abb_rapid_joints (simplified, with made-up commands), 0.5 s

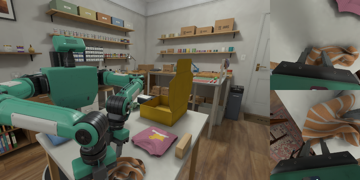R joints 96 24 -103 61 -80 83 -134, 759 -194 16, 1 0 -100, 18 98 0, 34. L joints 91 5 -93 65 97 -77 -18, 680 -89 21, 2 -19 -98, 98 21 -2, 47. Torso joints 475. Base. Camera 1047 -321 401, -69 68 -25, 70 71 0
T_ROB_R: MoveAbsJ [95.7,23.6,-103.0,60.6,-80.4,82.8,-134.1], v10, fine, tool0;
T_ROB_R: g_MoveTo 33.5;
T_ROB_L: MoveAbsJ [91.4,4.8,-93.5,65.2,97.2,-77.1,-17.8], v10, fine, tool0;
T_ROB_L: g_MoveTo 46.7;
Set_torso [475.2];
Set_base [0.0,0.0,0.0];

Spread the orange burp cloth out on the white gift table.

T_ROB_R: MoveAbsJ [95.5,23.6,-103.1,60.4,-80.4,82.7,-134.2], v10, fine, tool0;
T_ROB_R: g_MoveTo 30.5;
Set_base [-0.1,0.0,0.0];
